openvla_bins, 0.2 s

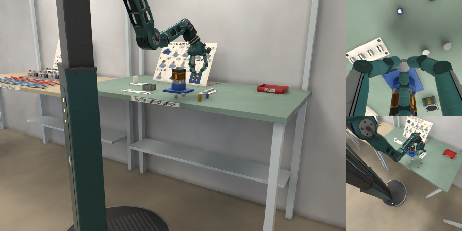R 121 -223 1543, -1 96 27, -100 1 -8, 16, tips 0 -17 151, 13 7 151, -14 8 151. Base. Camera 1166, 0 -96 -26

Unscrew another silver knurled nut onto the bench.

130 166 133 129 164 137 2 128 128 128 128 128 128 128 128 128 128 128 128
